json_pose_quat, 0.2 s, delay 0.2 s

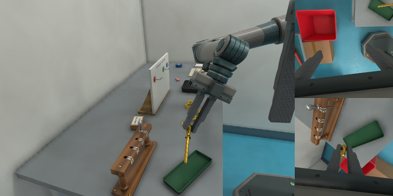R 544 246 181, 43 31 -85, -86 -14 -49, 18. L 423 554 386, 0 0 -100, 0 -100 0, 128. Camera 540 725 530, 24 -86 -45, -97 -22 -9
{"right": {"position": [0.544, 0.246, 0.181], "rotation": [0.266, -0.750, 0.601, -0.075], "gripper": 0.018}, "left": {"position": [0.423, 0.554, 0.386], "rotation": [0.001, 1.000, 0.001, -0.001], "gripper": 0.128}}

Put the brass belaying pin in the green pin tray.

{"right": {"position": [0.519, 0.233, 0.149], "rotation": [0.277, -0.641, 0.716, 0.010], "gripper": 0.000}, "left": {"position": [0.423, 0.555, 0.385], "rotation": [0.000, 1.000, 0.001, 0.000]}}
